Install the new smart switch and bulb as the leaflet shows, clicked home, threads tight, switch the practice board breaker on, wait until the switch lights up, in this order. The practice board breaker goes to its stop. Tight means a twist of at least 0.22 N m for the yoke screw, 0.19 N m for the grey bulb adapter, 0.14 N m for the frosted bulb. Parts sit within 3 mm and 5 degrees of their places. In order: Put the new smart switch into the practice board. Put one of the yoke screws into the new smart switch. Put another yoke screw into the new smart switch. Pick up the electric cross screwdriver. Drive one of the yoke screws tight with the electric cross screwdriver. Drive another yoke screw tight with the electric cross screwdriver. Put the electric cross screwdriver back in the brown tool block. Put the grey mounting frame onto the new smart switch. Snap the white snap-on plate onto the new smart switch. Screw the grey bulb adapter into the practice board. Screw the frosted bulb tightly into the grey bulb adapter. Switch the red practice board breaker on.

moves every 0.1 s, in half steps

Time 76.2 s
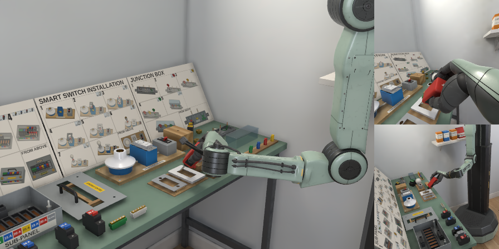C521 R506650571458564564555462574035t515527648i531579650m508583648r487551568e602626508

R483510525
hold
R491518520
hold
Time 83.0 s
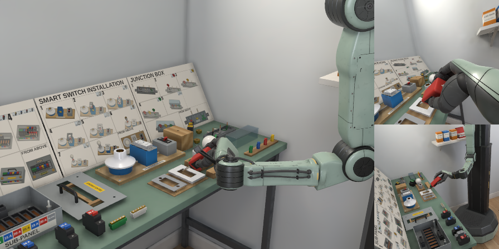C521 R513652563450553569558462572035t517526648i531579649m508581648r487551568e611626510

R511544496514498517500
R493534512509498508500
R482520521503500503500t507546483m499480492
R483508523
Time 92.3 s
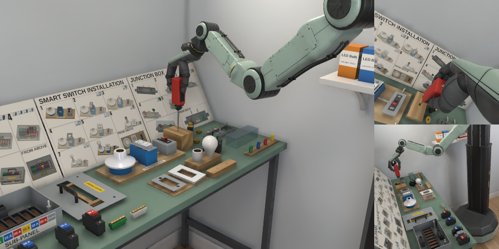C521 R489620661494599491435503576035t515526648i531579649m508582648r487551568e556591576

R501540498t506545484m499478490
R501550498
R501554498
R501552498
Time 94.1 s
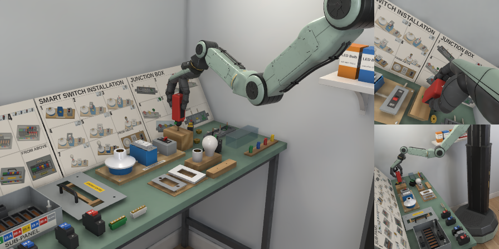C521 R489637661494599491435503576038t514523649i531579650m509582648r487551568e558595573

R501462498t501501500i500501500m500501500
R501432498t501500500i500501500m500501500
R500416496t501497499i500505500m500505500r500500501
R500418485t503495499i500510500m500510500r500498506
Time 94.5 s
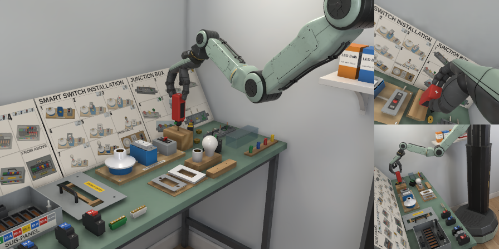C521 R489625661493599491435502576042t515522648i531582650m509585649r487551568e557593574

R497448446t504493500i500512500m500513501r500499506
R492484407t503493500i499512500m499513501r500499506
R490510382t502492501i499511500m499512501r500499506
R490520378501498498500t501491500i500511500m500511500r500499505
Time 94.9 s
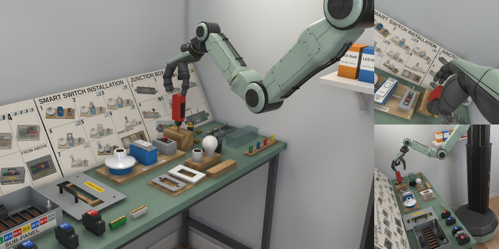C521 R488618644493599492436502576066t519514648i531596650m508601650r487549575e557601565

R491538380502494496500t501490500i500511500m500511500r500499504
R493550386502494496500t500490500i500512500m500511500
R494558388502494496500t500489500i500511500m500511500
R494560388502492496500t500489500i500511500m500511500
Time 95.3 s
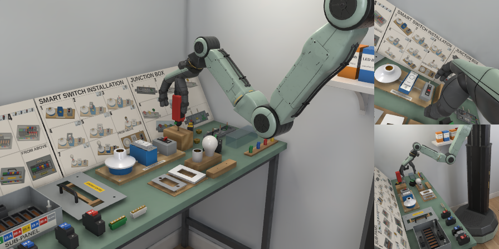C521 R486628619495600495433501574092t519501648i531611650m508615650r487548579e562614546

R494560388502492496500t500489500i500508501m500511500
R493560390503492497500t500490499i500511499
R492560392503492497500t500493499
R494560393503494497500
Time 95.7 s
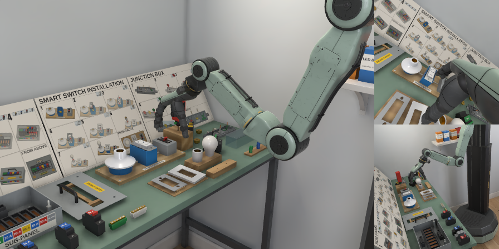C521 R485641595498600498429500570115t519489648i531624649m508625650r487548579e570622529

R496564404503494497500
R496570418502494496500
R496574444501496498500
R497576466
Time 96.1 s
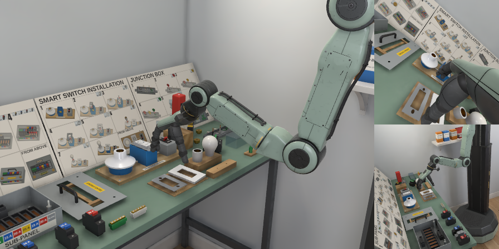C521 R484656577500600500426500568115t519487647i531625649m508625650r487548579e579625518

R499572482
R501560494
R501536498
hold
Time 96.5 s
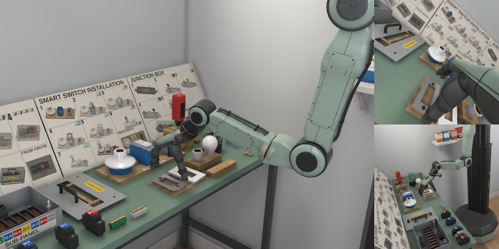C521 R484669575500600500426500567115t519487647i531625649m508625650r487548579e583626515

hold
hold
R502508501
R502520501502500501500
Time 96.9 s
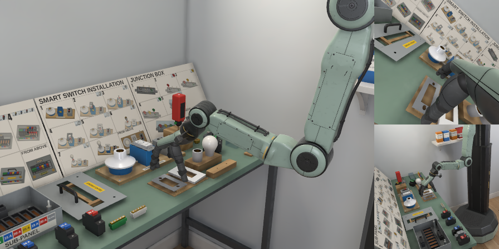C521 R484670575500600500426500567115t519487647i531625649m508625650r487548579e583626515

R502532501
R500536500
R500534500
R500528500
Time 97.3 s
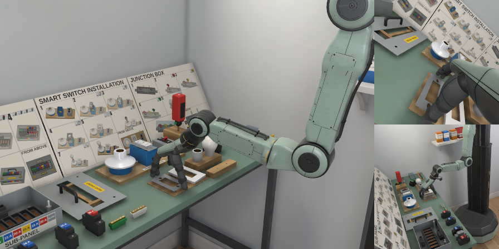C521 R484677575500600501426499567115t519487647i531625649m508625650r487548579e584626515

hold
R500504500
R500500500
hold
Rt500502501i500495501m500498500
Rt500505501i500492501m500495500
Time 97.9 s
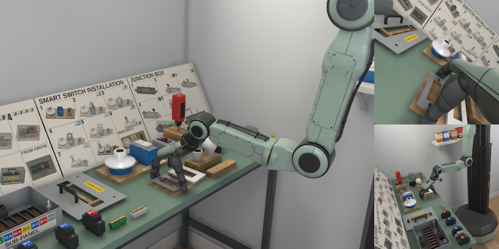C521 R484678575499600501426499567115t519487647i531624649m508625650r487548579e584626515

Rt500508501m500491500
Rt500510501i500499500m500495500
Rt501505501i500498500m500499500
Rt501503502i500495501m500497500r500500499
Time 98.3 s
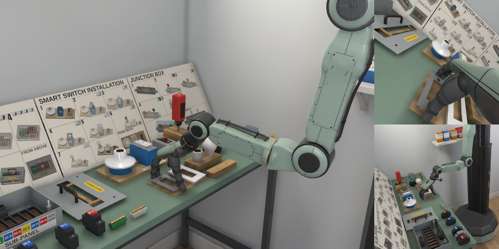C521 R484678575499600501426499567109t519493648i531621649m508621650r487548579e584626515

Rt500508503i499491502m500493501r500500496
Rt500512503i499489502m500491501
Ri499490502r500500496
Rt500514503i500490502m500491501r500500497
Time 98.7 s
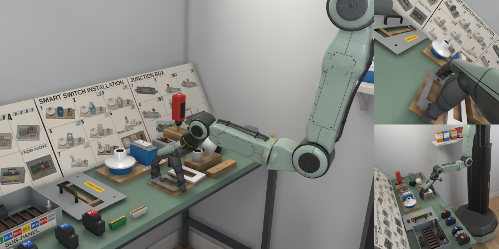C521 R483678575499600501426499567107t519493649i531619650m508620650r487549575e584626515

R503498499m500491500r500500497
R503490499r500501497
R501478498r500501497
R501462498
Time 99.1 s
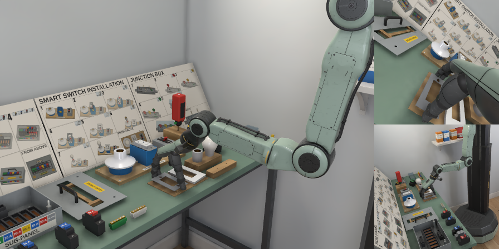C521 R484676575499600501426499567105t519493649i531617650m508618650r487549571e584626515

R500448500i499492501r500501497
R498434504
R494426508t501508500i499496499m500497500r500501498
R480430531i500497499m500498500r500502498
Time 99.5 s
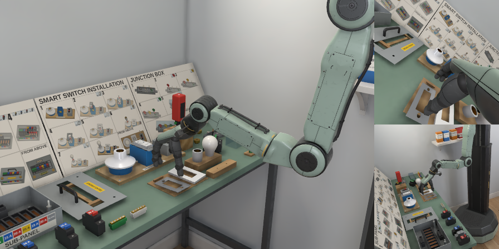C521 R483662575499600501426499567083t519507652i530609651m508611650r487550568e582626516

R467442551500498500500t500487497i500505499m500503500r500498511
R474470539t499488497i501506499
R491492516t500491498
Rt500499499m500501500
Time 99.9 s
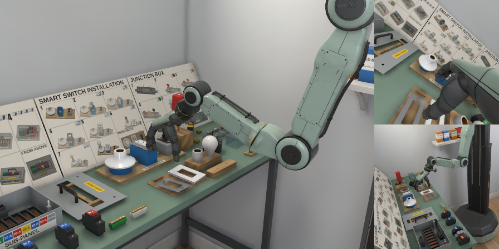C521 R479655583499600500426499567096t519498649i531613650m508613650r487548579e574624522

Rt500502500i500498500m500498500
R503502497500506500500t500500499i500497500
R508512491501524503500t500503500i500494500m500495500
R513520484502540505500t500505500i500494500m500495500
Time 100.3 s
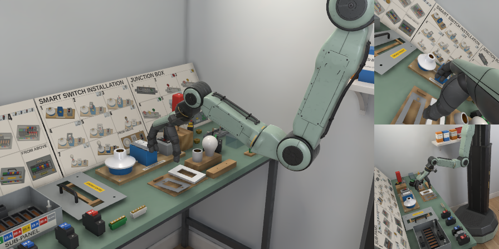C521 R480656582498600501431498573092t520500649i531610650m508611650r487548579e575624520

R518522479502548505500t500509500i500494500m500495500
R518522477500552504500t500504500i500495500m500495500
R517522477500552504500t500503500m500495500
R516522479501550503500m500499500
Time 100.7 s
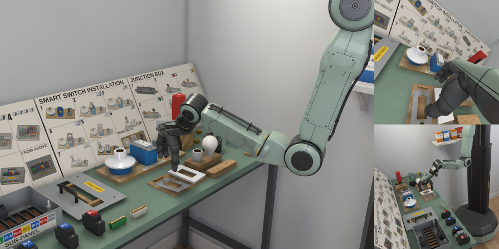C521 R483661577495600503464496593078t520506649i531603650m508604650r487548579e578625516

R514520482499548502500t500514500i499493500m500494499r500500498
R511516485497546501500t500501500i500499500m500499500r500500501
R510516487496546498500t500499500r500500501
R509514489495544496500t500496499
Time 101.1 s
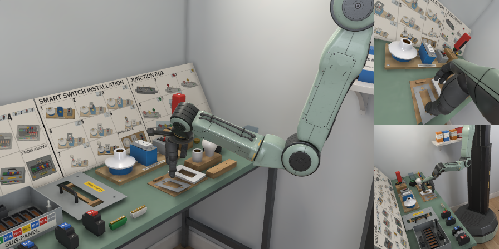C521 R486665574495600504499496600071t520511649i531600650m508602650r487548580e574624515

R507512490495542496500
R507512488497542497500t500501500i500501500
R507512488497542497500
R509512489497542497500
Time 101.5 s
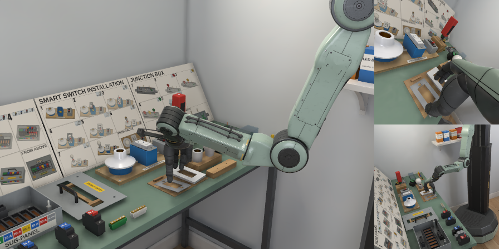C521 R488668571498600503532498595073t520510649i531602650m508602650r487548580e566622516

R509512489497542497500
R508512491497542497500
R507512490497538497500
R506510492497530497500
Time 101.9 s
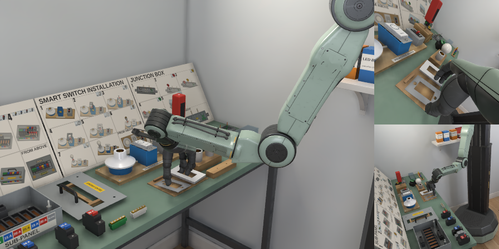C521 R490670569500600501560499580073t520510649i531602650m508602650r487548580e559620518

R504504495499516497500
hold
R500498500498500499500
hold
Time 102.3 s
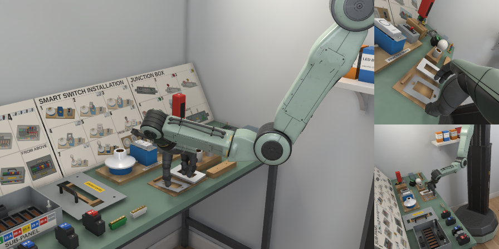C521 R491671568501600501565499576073t520510649i531602650m508602650r487548580e556619519

hold
hold
R497512501499500497500
R495520502497500497500
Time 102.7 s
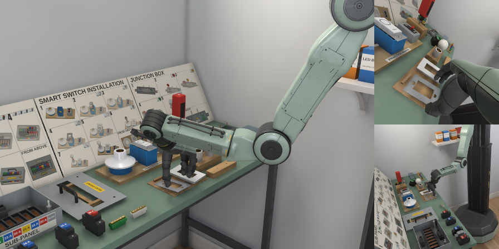C521 R491671568501600500565499576073t520510649i531602650m508602650r487548580e556618519

R495514502
R499506502
R501510498
R503520497
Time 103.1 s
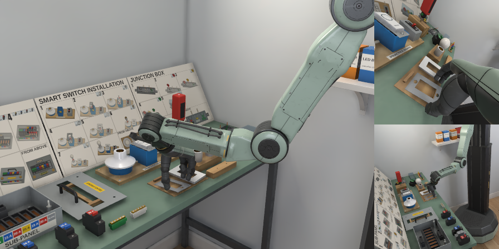C521 R490675568503600499565499576073t520510649i531602650m508602650r487548580e555618519

R501522498
R500518500
R500510500
hold
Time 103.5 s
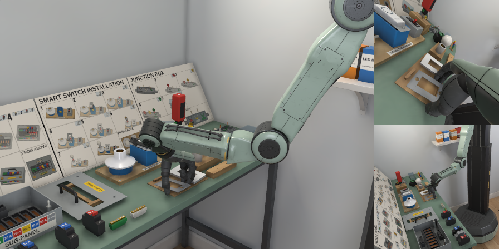C521 R490678568503600499565499576073t520510649i531602650m508602650r487548580e555618519

hold
Rt500503500i500496500m500496500
Rt500506500i500495500m500493500
Rt500509500i500495500m500490500
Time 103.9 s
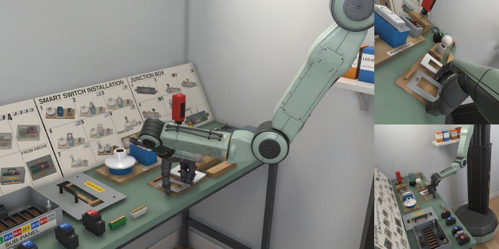C521 R490678568503600499565499576068t520512649i531600650m508599650r487548580e555618519

Rt500504500i500495500m500495500
Rt500498500i500495500m500501500
Rt500503499i500499500m500498499
Rt500511499i499496500m500494499r500500497
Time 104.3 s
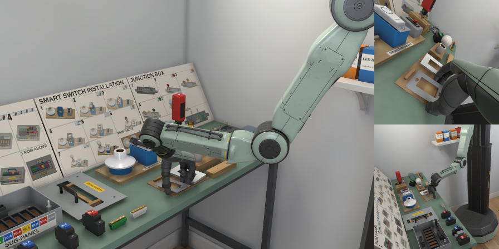C521 R490678568503600499565499576065t520513649i531597650m508597650r487548580e555618519

Rt501520498i499493500m500491498r500500496
Rt501520498i499491499m500490498
Rt501520498i499490499m500489498r500500496
Rm499488498
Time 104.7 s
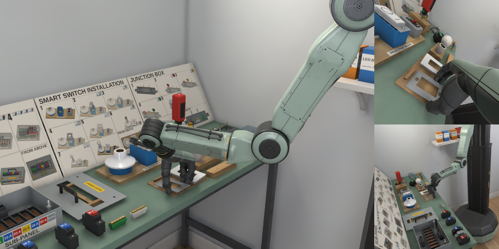C521 R490678568503600499565499576062t520516649i531597650m508596650r487549575e555618519

Rr500500497
Rr500501497
R501494498
R501480498502500501500m500489498r500501497
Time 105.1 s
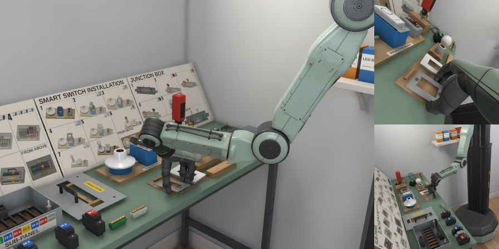C521 R490677568503600499565499576062t520515649i530596650m508596650r487549571e555618519

R498460504506500507500
R495440511513498516500r500501497
R483434530513498516500
R466438553507498509500
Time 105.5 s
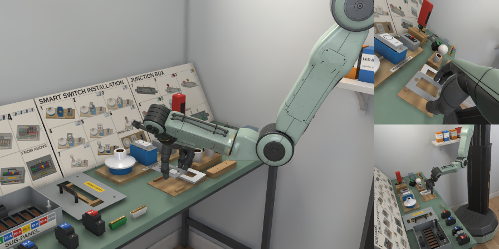C521 R487665573493600507564499577062t520515649i530596650m508596650r487550568e558619518

R453448569r500501499
R448454575
R450460576
R455470574
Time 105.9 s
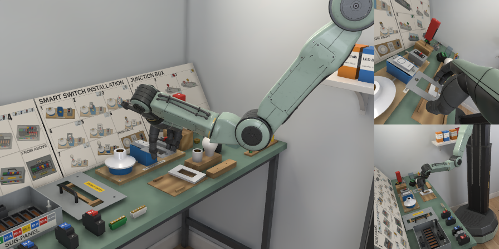C521 R476655589493600507564499577062t520515649i530596650m508596650r487551568e545612527

R458484571500498500500
R458494571
R456498570
R456500570503500499500
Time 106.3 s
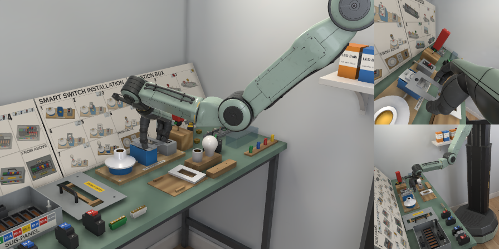C521 R467654605494600506564499577062t520515649i530596650m508596650r487551568e534602537

R465508561
R475520542500500500500
R486522522
R492510508
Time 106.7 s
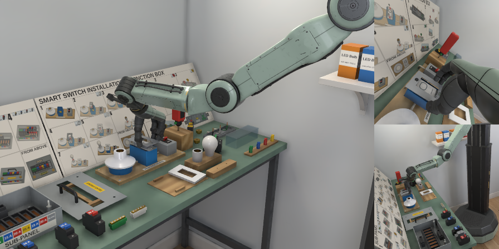C521 R463657614495600506564499577062t520515649i530596650m508596650r487551568e525591544

hold
R501500498
hold
R500504500502500501500
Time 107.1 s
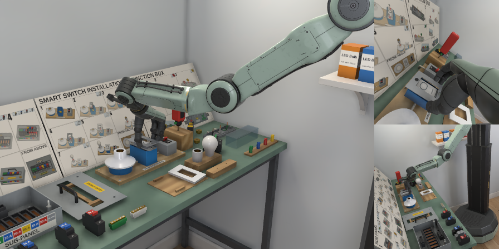C521 R463657613494600506564499577062t520515649i530596650m508596650r487551568e526591544

R500508500506498502500t500520497i500491499
R501514498506498502500
R503516499
R501516498502500501500
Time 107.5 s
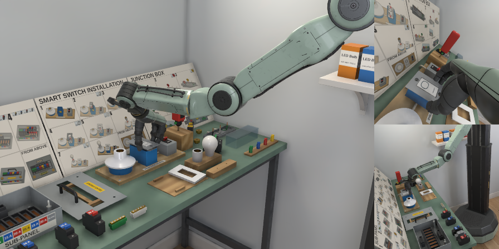C521 R463660614493599509563497578062t519515649i531596650m508596650r487551568e527593543

R500518500
R500514500
hold
hold
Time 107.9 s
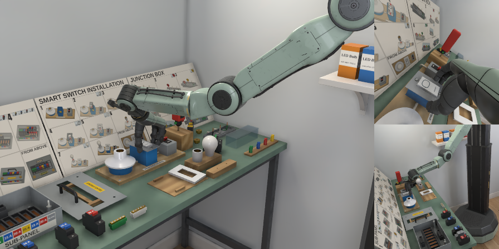C521 R463662614493599510563497577062t519515649i531596650m508596650r487551568e526592543

hold
R500502500t500510499i500495500m500494499
Rt501500500i500500501m500499500
Rt500499500i500501500m500501500
R500498500
R501478498500498500500t499500500i500501499m500501500
R500460500500494500500t500499500i500501500m500501500
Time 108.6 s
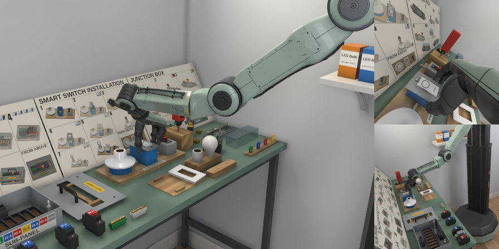C521 R463661614493599510563497578065t519513649i531598650m508597650r487551568e527593543

R497464503500474496500t500496500i500505500m500505500r500500501
R494478504501452494500t500492500i500508500m500509500r500498505
R494492504499440493500t500491500i500510500m500511500r500499506
R493496506500436491500t500490500i500511500m500511500r500499506
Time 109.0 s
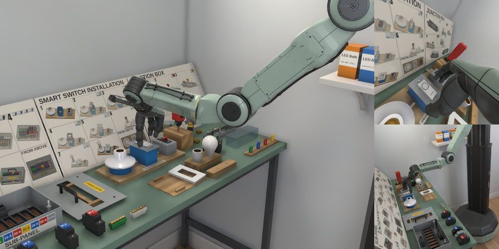C521 R462655614494600507536496593080t519506649i531605650m508606650r487550572e534601540

R494498508501436494500t500490500i500511500m500510500r500499506
R494498508500436496500t500489500i500511500m500510500r500499506
R493500506500436496500t500489500i500511500m500511500r500499504
R493500506500436496500t500490499i500508500m500510500
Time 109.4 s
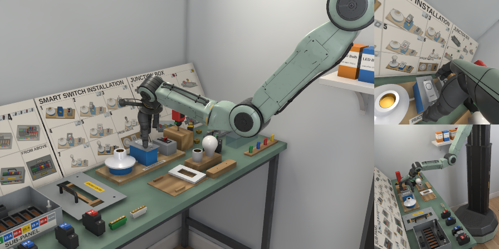C521 R460654615497600505487495599108t519493649i531621650m508619650r487549579e544608539

R493502506497438497500i500505500r500500501
R492502508497440497500r500500501
R493504506497442497500
R494506504496446498500
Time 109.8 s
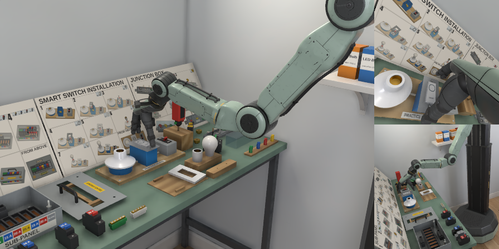C521 R459655617500600502444498583115t519487647i531624650m508625650r487549580e549609542

R496514505496456500500
R498522506497466501500
R499516502497482501500
R500506500
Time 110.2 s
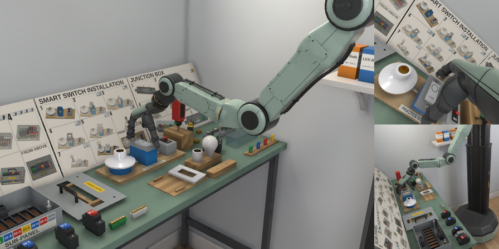C521 R458658617500600501425500566115t519487647i531624650m508625650r487549580e550608546

R500500500500500500500
hold
Rt500506501i500499500m500499499
Rt500510501i500495500m500495499
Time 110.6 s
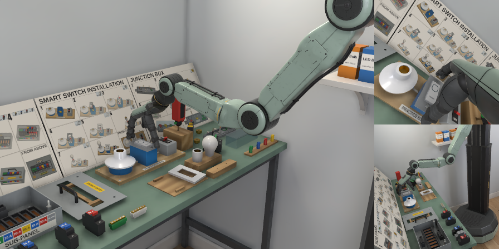C521 R458658617500600500424500565115t519488648i531623650m508625650r487549580e550608546

R499502502t500512501i500493500m500492500
Rt500511500i500493499m500490500
R500502500t500505500m500489500
R500504500t500504500i500495499m500495500
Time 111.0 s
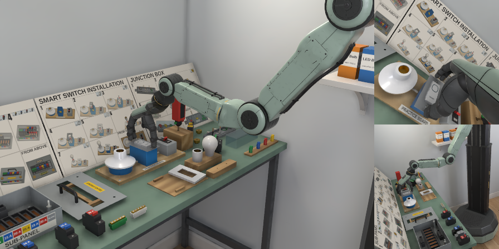C521 R458659618500600500424500565092t519502649i531612650m508614650r487549580e550608546

R500506500i500498499m500495500
R500510500t500504500i500501500m500499500
R500518500t500508500i500499500m500496500r500500498
R503524499t500501500m500498500r500499500
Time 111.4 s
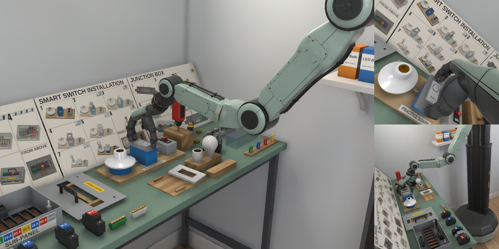C521 R458660618499600501424499565088t519503648i531611650m508610649r487549580e550608546

R503534499m500498501
R503542499t500500501i500498500r500500501
R503546497m500498501
Rt501503501
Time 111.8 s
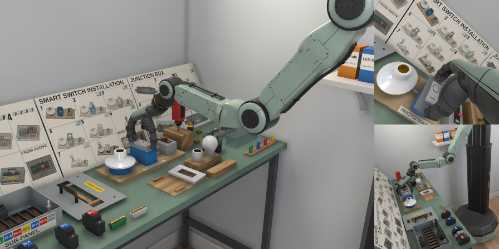C521 R457660618498600501424498565089t519501648i531608650m508608649r487548580e549608546

R506546496
Rt501504501m500499502
Rt501505501
R507544494t501503501i500502500m501503502
R507530494t502500501i500507500m501507502
